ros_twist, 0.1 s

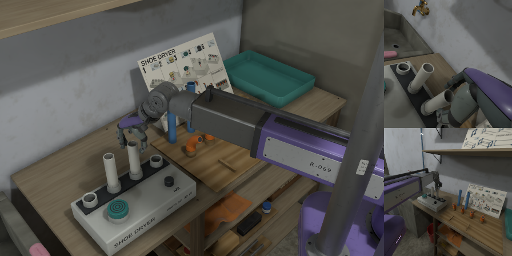R 232 720 199, 0 1 -100, 24 97 1, 47, tips 15 15 122, 24 77 123, 6 77 123, -8 29 71, -18 31 62. Base. Camera -578 339 918, 78 19 -60, 23 -97 0

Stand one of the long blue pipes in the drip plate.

twist: {linear: {x: 0.017, y: -0.003, z: 0.132}, angular: {x: 0.00, y: 0.00, z: 0.00}}
gripper: {position: 0.064}
thumb: {thumb_x: -0.002, thumb_y: -0.016, thumb_z: 0.000}
index: {index_x: 0.000, index_y: 0.020, index_z: 0.000}
middle: {middle_x: 0.001, middle_y: 0.020, middle_z: 0.000}
ring: {ring_x: 0.000, ring_y: 0.009, ring_z: 0.017}
little: {little_x: -0.002, little_y: -0.001, little_z: 0.020}
cmd_vel: {linear: {x: 0.000, y: 0.000}, angular: {z: 0.00}}
